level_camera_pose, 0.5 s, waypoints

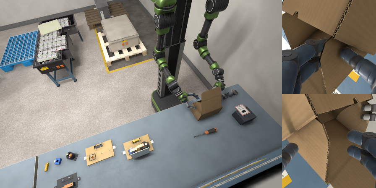R 388 1044 633, 92 29 -25, 34 -35 87, 68, tips 0 -52 145, 12 33 147, -12 33 147. L 559 1062 688, -55 28 -79, 82 35 -45, 10, tips 0 24 144, 12 -4 145, -12 -2 145. Base. Camera 1196, -6 82 58, 100 7 0
R597761408592529475534465587068t500500500i500500500m500500500 L640766422445528421582535455010t500500500i500500500m500500500 B500500500

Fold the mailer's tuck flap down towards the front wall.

R587738403582557493520484597053t500516501i500501500m500501500 L640766422444528422582536455000t500494498i500503498m500504499
